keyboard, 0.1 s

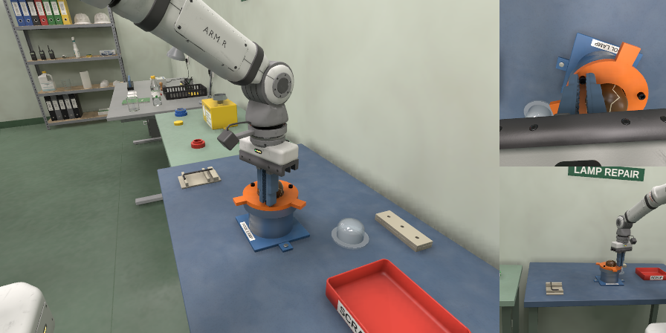R 23 309 510, -1 100 0, -68 -1 73, 8. Camera 419, -2 42 91, 100 4 0

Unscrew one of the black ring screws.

> q13 x8
